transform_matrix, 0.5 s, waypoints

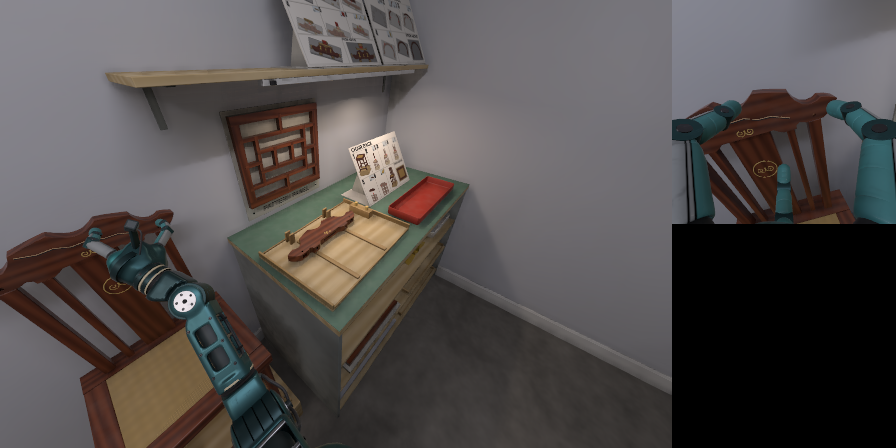R -214 647 260, -34 94 -5, 68 21 -70, 111, tips 0 -64 152, 55 32 152, -55 32 152. Base. Head 67 36. Camera 64 81 607, 32 74 -59, 92 -39 0
matrix: 0.648 0.681 -0.341 -0.214 0.273 0.210 0.939 0.647 0.711 -0.701 -0.050 0.260; gripper: 0.111; thumb: 0.000 -0.064 0.152; index: 0.055 0.032 0.152; middle: -0.055 0.032 0.152
base: 0.000 0.000 0.000
head: 1.168 0.628

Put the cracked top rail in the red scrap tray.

matrix: 0.624 0.682 -0.381 -0.233 0.258 0.281 0.924 0.659 0.737 -0.676 -0.001 0.266; index: 0.056 0.031 0.152; middle: -0.056 0.031 0.152
base: 0.000 0.000 -0.001
head: 1.166 0.628
